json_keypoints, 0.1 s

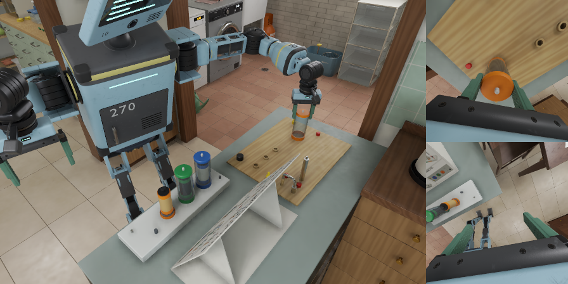R 392 -331 1183, 0 0 -100, 0 -100 0, 110. L 367 632 946, 0 0 -100, -64 -77 0, 59. Base. Camera 1023 -263 1650, -65 42 -63, 56 83 -2
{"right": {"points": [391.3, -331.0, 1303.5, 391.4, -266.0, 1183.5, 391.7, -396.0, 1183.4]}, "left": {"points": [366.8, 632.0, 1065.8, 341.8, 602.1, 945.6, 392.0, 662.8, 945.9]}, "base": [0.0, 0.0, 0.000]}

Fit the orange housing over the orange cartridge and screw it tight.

{"right": {"points": [391.2, -331.1, 1303.5, 391.3, -266.0, 1183.5, 391.6, -396.0, 1183.4]}, "left": {"points": [367.2, 631.1, 1079.8, 346.2, 605.6, 959.7, 388.3, 657.4, 959.9]}, "base": [-0.2, 0.1, 0.000]}
